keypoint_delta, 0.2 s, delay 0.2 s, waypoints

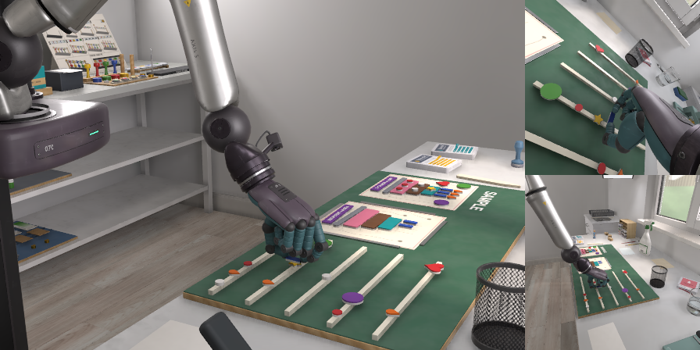R 45 431 995, 0 100 0, 85 0 -52, 11, tips 17 28 107, 18 64 109, 7 43 66, -9 40 59, -21 40 54. Camera 1216, 0 28 96, 100 1 0

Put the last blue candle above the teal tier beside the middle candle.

R550496545510501494491501506t500504498i501494497m500500499r500500500l500500499
